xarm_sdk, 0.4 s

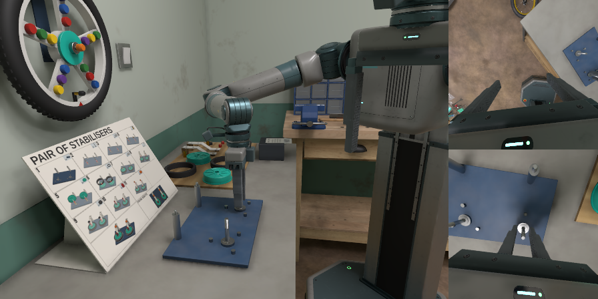R 549 -142 45, 0 0 -100, -70 -72 0, 33. L 563 300 304, 0 0 -100, 26 -97 0, 128. Base. Camera 978 519 442, -48 -83 -29, -86 51 -4
right.set_servo_cartesian([548.6, -141.9, 45.3, 180.0, 0.0, -44.3])
right.set_gripper_position(219)
left.set_servo_cartesian([562.8, 300.4, 304.1, -179.9, -0.1, 14.9])
left.set_gripper_position(850)
base.move(0.0, 0.0, 0.0)

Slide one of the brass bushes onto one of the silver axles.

right.set_servo_cartesian([528.4, -195.3, 121.0, 180.0, -0.1, -50.6])
left.set_servo_cartesian([562.6, 301.2, 303.6, -179.8, -0.1, 14.9])
